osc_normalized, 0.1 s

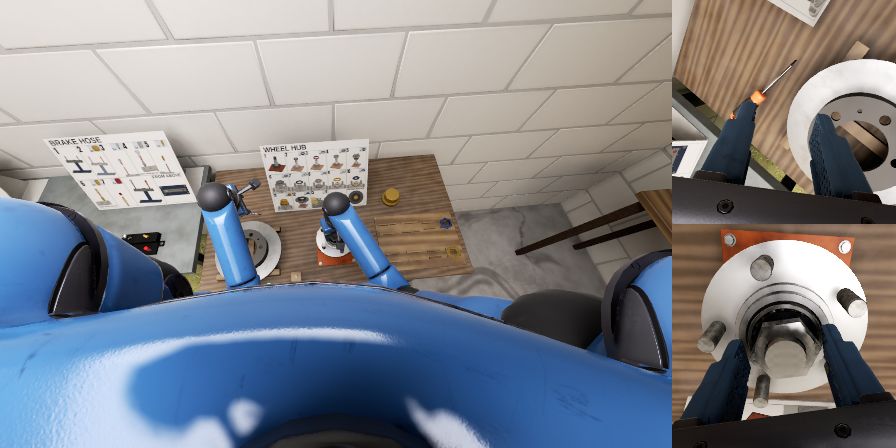R 386 29 142, 0 0 -100, -41 91 0, 58. L 425 350 246, 39 16 -91, -77 -48 -41, 44. Base. Camera 89 5 917, 40 3 -92, 8 -100 0

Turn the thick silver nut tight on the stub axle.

[0.001, -0.003, 0.000, -0.001, -0.001, 0.337, -0.24, 0.000, 0.000, 0.000, 0.000, 0.000, 0.000, 0.06, 0.000, 0.000, 0.000]
